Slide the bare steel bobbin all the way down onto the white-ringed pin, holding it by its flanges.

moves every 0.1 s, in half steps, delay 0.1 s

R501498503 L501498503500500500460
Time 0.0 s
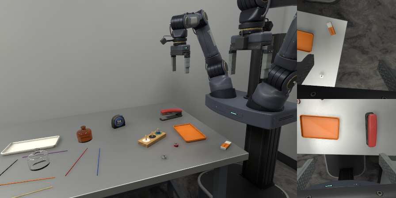C516 R539532478500600500462500593110e580462544 L580527397500600500538500407110e653461424

L492506503502494501460
L479516503504486502460
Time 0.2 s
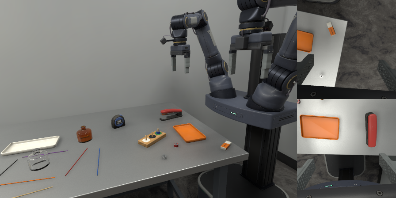C516 R539531478500600500462500593110e580462544 L579528397500600501540501409103e653461424

R502500501 L459534502507472504500
L437548502511460505460
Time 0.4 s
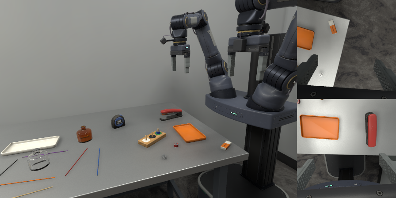C516 R539531478500600500462500593110e580462544 L576531397499600503547503412082e649462423

L424558500515450505462
L417564501518446504500
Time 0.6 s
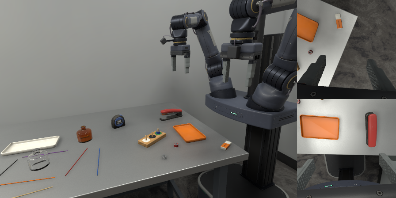C516 R539532478500600500462500593110e580462544 L566539397496599509565510425059e642463420

L412568501519442503500
L410568502520442501500
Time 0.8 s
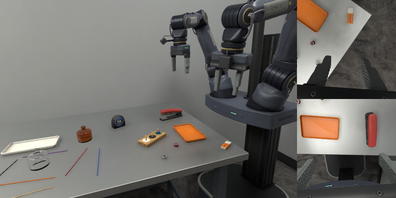C516 R539532478500600500462500593110e580462544 L559544397494599513576513436044e633466417

L410568502521442499500
L411566503521444499500
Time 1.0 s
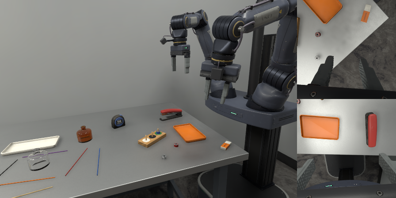C516 R539532478500600500462500593110e580462544 L549551397491598519587517454044e624471414

L412566501520444496500
L410568502522444495500
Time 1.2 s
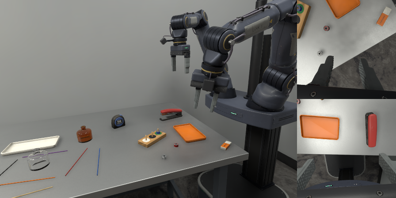C516 R539532478500600500462500593110e580462544 L540558397489596524595518473044e616476412

L410570502523444494500
L414570502523446494500
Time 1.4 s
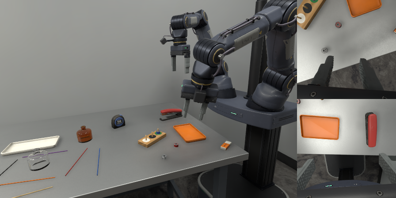C516 R539532478500600500462500593110e580462544 L531565397486594530598517493044e607483410

L416574503524446492500
L421574506525446490500
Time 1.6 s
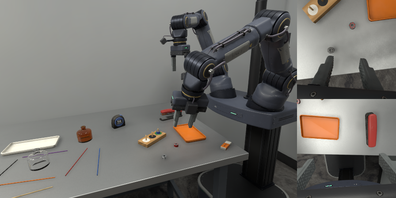C516 R539532478500600500462500593110e580462544 L522573397483592534598513513044e599492409

L428578511526448488500
L442580514523454489500
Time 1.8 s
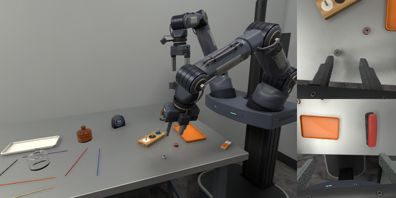C516 R539532478500600500462500593110e580462544 L513583399480589541593504536044e593502408

L462568515515468492500
L479550512
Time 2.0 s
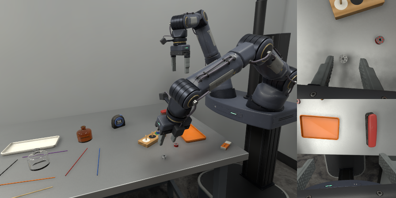C516 R539532478500600500462500593110e580462544 L509590400479588543589499546044e589509407

L491530509502496501500
hold
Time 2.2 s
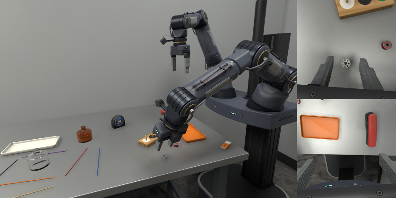C516 R539532478500600500462500593110e580462544 L509593401478587543589500546044e587512407

hold
hold
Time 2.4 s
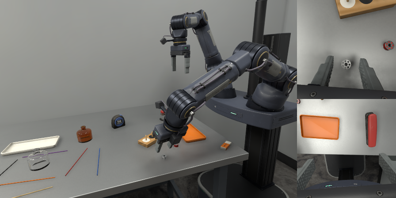C516 R539532478500600500462500593110e580462544 L509593401478587543589500546044e588512407

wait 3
L503496504
hold
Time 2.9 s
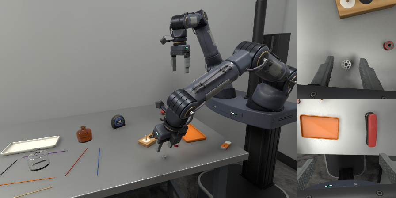C516 R539532478500600500462500593110e580462544 L509593401478587543589500546044e588512407

hold
hold
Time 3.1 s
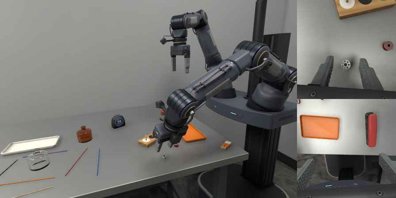C516 R539532478500600500462500593110e580462544 L509593401478587543589500546044e588512407

L502510501
L502524501
L502532501
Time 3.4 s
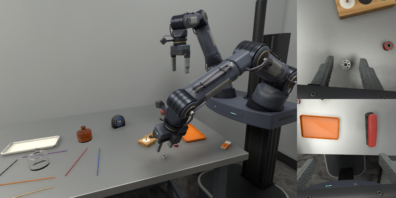C516 R539532478500600500462500593110e580462544 L509595401478587543589500546044e587513407

L502532501
L502526501
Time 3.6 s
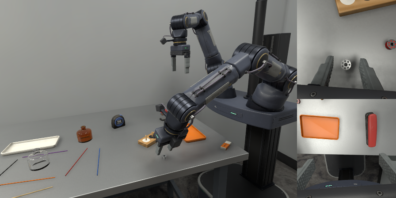C516 R539532478500600500462500593110e580462544 L509598401478587543589500546044e587515407

L504518502
L501510503
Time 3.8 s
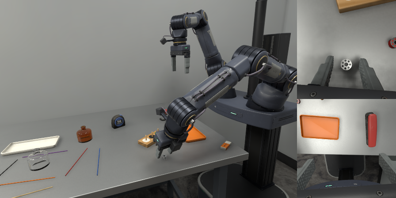C516 R539532478500600500462500593110e580462544 L509601401478587543589500546044e586516406

L501502503
hold
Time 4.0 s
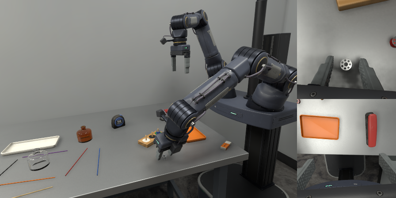C516 R539532478500600500462500593110e580462544 L509601401478587543589500546044e586517407

L502498501500500500472
hold
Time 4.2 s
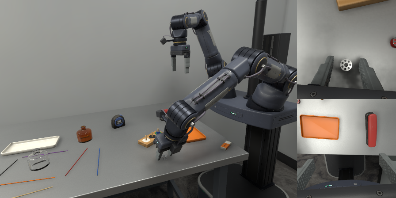C516 R539532478500600500462500593110e580462544 L509601401478587543589500546044e586517406

L502498501
hold
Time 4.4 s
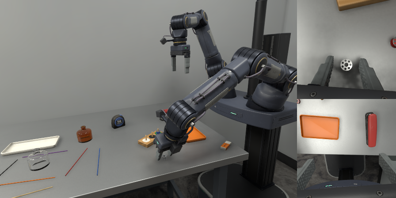C516 R539532478500600500462500593110e580462544 L509601401478587543589500546030e586517406

hold
hold
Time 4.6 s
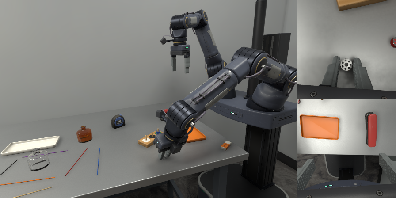C516 R539532478500600500462500593110e580462544 L509601401478587543589500546020e586517406

hold
hold
L501478503
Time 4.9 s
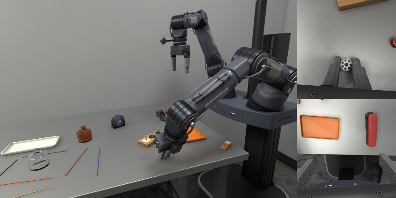C516 R539532478500600500462500593110e580462544 L509601401478587543589500546020e586517406

L500456504
L493432519
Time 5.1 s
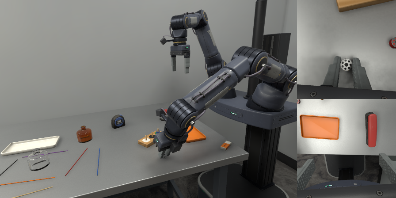C516 R539532478500600500462500593110e580462544 L509597401478587543589500546020e587514407

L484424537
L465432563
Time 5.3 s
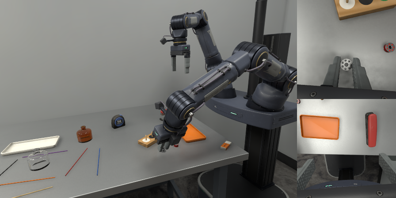C516 R539532478500600500462500593110e580462544 L507590404478587543589500546020e587510409

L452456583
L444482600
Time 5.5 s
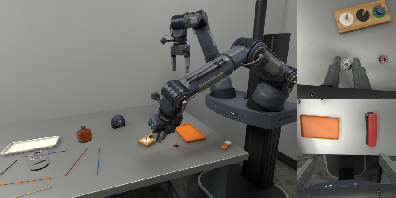C516 R539532478500600500462500593110e580462544 L501585414478588543589500546020e585508414

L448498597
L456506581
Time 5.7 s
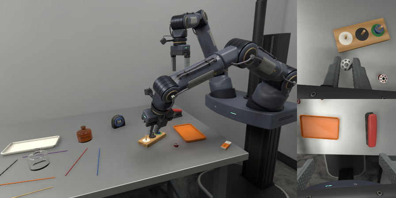C516 R539532478500600500462500593110e580462544 L495585424478588543589500546016e581510419

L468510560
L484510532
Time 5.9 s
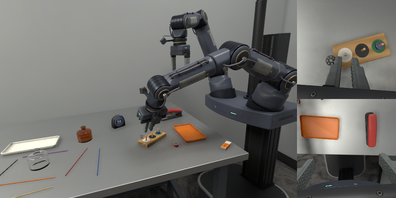C516 R539532478500600500462500593110e580462544 L493586428478588543589500546016e579512423

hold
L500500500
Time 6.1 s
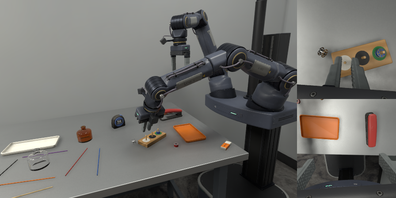C516 R539532478500600500462500593110e580462544 L492587430478588543589500546016e578513423

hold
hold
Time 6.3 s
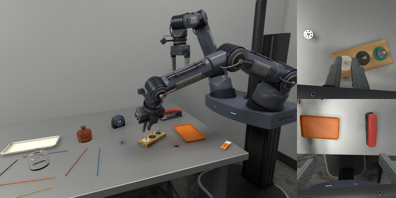C516 R539532478500600500462500593110e580462544 L492587430478587543589500546016e578513423

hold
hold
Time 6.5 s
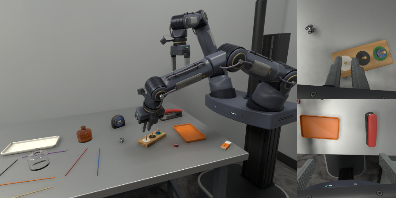C516 R539532478500600500462500593110e580462544 L492587430478587543589500546016e578513423

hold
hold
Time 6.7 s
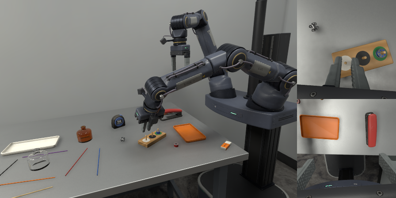C516 R539532478500600500462500593110e580462544 L492587430478587543589500546016e578513423

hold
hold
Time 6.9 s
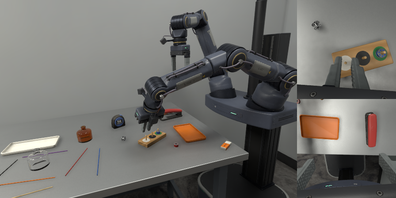C516 R539532478500600500462500593110e580462544 L492587430478587543589500546016e578513423

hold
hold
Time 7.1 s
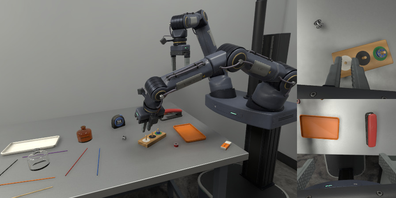C516 R539532478500600500462500593110e580462544 L492587430478587543589500546016e578513423

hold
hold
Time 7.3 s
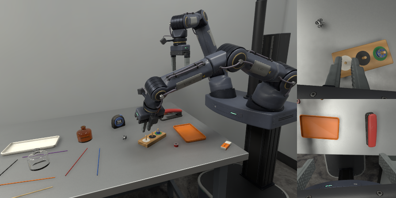C516 R539532478500600500462500593110e580462544 L492587430478587543589500546016e578513423

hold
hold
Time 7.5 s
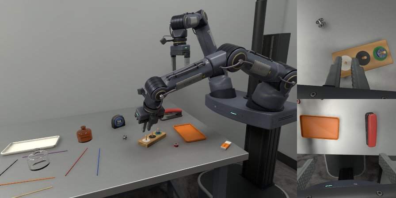C516 R539532478500600500462500593110e580462544 L492587430478587543589500546016e578513423

hold
L487502509500486500484
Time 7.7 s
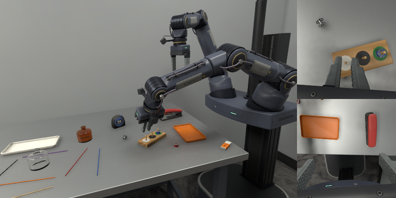C516 R539532478500600500462500593110e580462544 L492587430478587543589500546016e578513423

L471504517499474502500
L464510523499466502500
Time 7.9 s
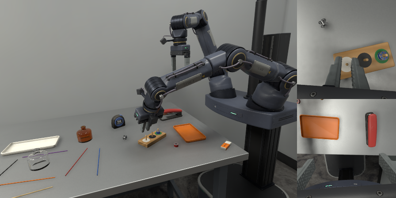C516 R539532478500600500462500593110e580462544 L488587432473587540583500556009e577513425

L463514522499462502500
L462520519501458503500
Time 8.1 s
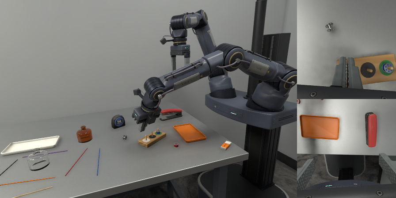C516 R539532478500600500462500593110e580462544 L484589434467587536574501567000e576513428

L463522520503460504500
L467526517503460504500
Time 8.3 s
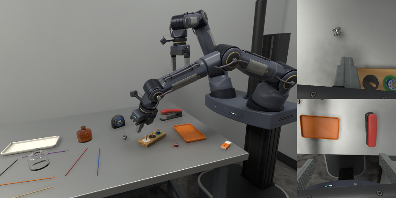C516 R539532478500600500462500593110e580462544 L481591435463587533567500575000e575513430

L466526519504460506500
L468530515504462506500
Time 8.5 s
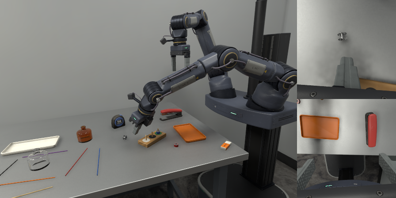C516 R539532478500600500462500593110e580462544 L476595438456585527552500585000e574514433

L471528514504468506500
L475526514503480504500
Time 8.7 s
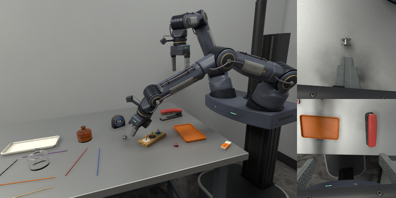C516 R539532478500600500462500593110e580462544 L474598438452585524545500589000e573516436

L480522514
L486514511
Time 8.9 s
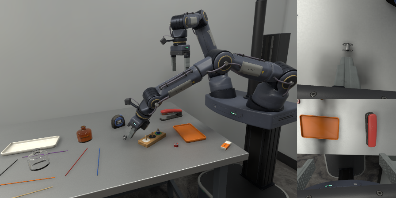C516 R539532478500600500462500593110e580462544 L471600440451584523542500591000e572519438

L488504507
L490496506
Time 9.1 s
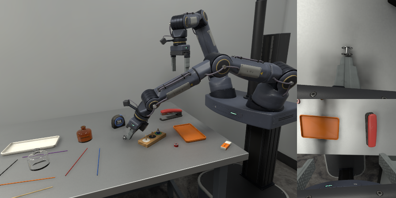C516 R539532478500600500462500593110e580462544 L470601441451584523542500591000e571522438

L490494506
L490492506
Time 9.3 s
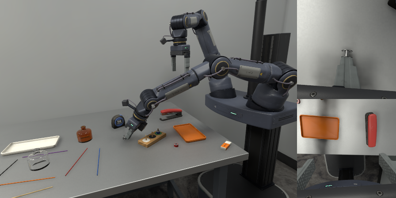C516 R539532478500600500462500593110e580462544 L468600442451584523542500591000e570523439

L490490506
L491490505
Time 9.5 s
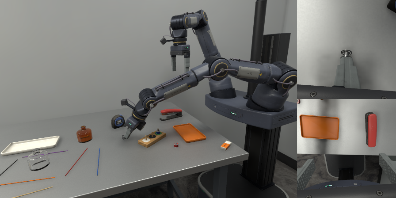C516 R539532478500600500462500593110e580462544 L467600442451584523542500591000e570525440

L490490506501500503540
L488482507502500505540
